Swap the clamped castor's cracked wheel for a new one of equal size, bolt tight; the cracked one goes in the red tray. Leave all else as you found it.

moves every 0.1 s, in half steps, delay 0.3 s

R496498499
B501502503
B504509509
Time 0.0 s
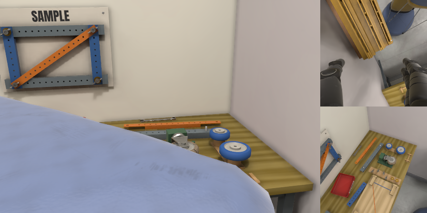C517 R595549327500600501406500534152t500408677i515590678m485590678e613430219

B508518518
B512528528
B515536537
B518544545
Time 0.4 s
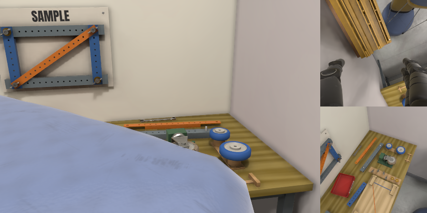C517 R592549331499600501405499532152t500408677i515590678m485590678e612430222

B520550552
B522557558
B523561562
B524564565
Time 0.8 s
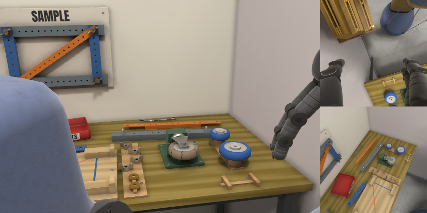C517 R568549357500600501402499521152t500408677i515590678m485590678e602429248

B525566567
R499496498 B525565566
B524564565
B523560561
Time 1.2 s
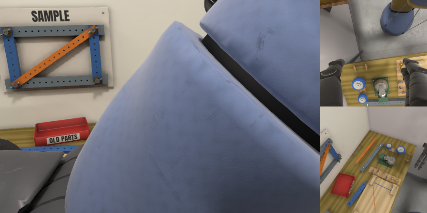C517 R524549391500600500400500502152t500408677i515590678m485590678e579430289

B522556557
B520550551
B517543545
B514536537
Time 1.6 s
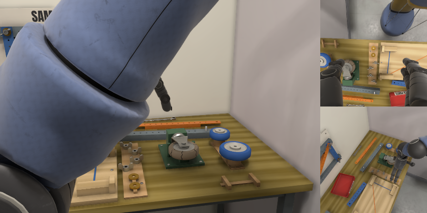C517 R475549416500600500401500483152t500408677i515590678m485590678e547430327

B511527527
B508518518
B504508509
hold
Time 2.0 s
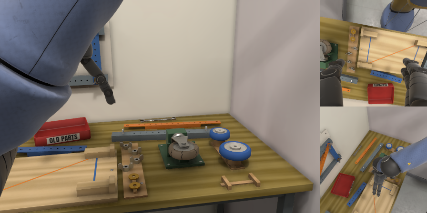C517 R440549428500600500404500471152t500408677i515590678m485590678e521430350

hold
hold
hold
hold
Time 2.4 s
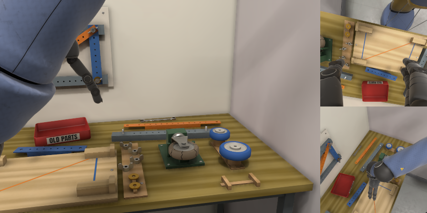C517 R434549430499600500405500469152t500408677i515590678m485590678e514430355

hold
hold
R506500506e521522519
R513504519e538542539
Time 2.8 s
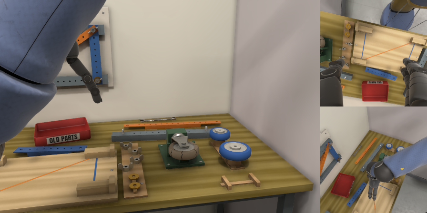C517 R433549430499600500405500469152t500408677i515590678m485590678e513430355

R525512535500502500500e548558556
R536516547e540554552
R546520560501504498500e523536541
R552522570501504498500
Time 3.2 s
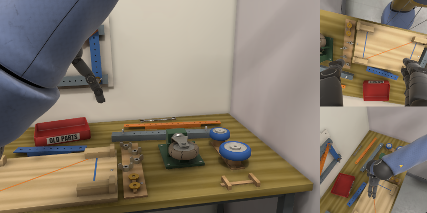C517 R436550433499600501405499469152t500408677i515590678m485590678e517434359

R558524578501504498500
R561526579502504499500
R563528582502504499500
R561526581502504499500
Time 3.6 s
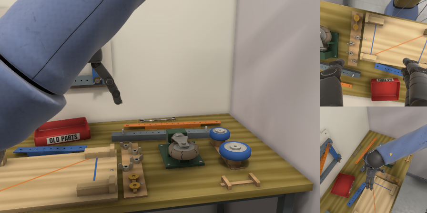C517 R446555447499600500404499472152t500408677i515590678m485590678e523442369

R562526584502504499500
R561524581502504499500
R563526582503504497500
R565526583503504497500
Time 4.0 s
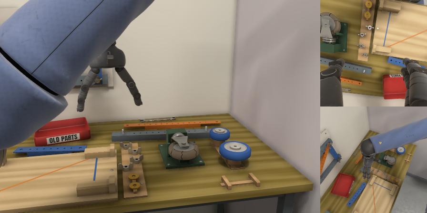C517 R460562465499600499403498475152t500408677i515590678m485590678e523446376

R562526584502504499500
R561526581502504499500
R564526584502504499500
R562524584502504499500
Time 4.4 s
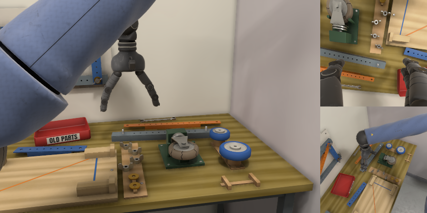C517 R473568483499600499403499477152t500408677i515590678m485590678e521449386

R558522578502504499500
R552520570503504497500
R543516557
R536510547504502499500
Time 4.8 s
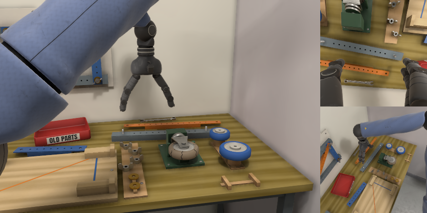C517 R487575501499600499402499481152t500408677i515590678m485590678e517454397

R525506535
R518504524502502499500
R509500513
hold
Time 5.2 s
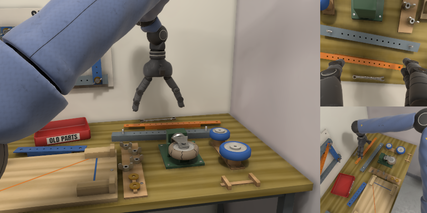C517 R496579513499600500402499483152t500408677i515590678m485590678e513458406

hold
hold
hold
hold
